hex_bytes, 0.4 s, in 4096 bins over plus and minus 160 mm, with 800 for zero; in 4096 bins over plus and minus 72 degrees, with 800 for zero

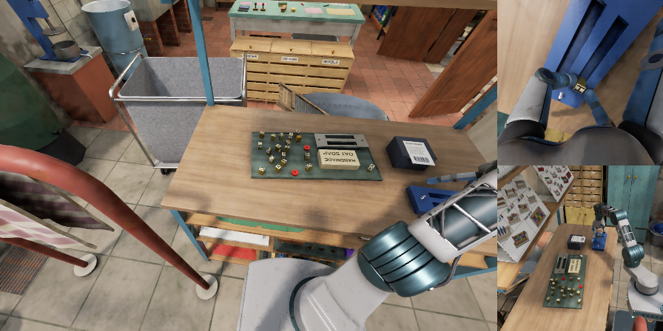R 740 600 335, 0 100 0, 39 0 92, 24, tips 0 -20 157, 126 0 136, 0 23 159, -126 0 136. Base. Camera 651, 0 79 61, 100 0 0

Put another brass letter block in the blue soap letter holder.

8008026C4800800800D988007F38007F280080E80080080080E80080E800800800
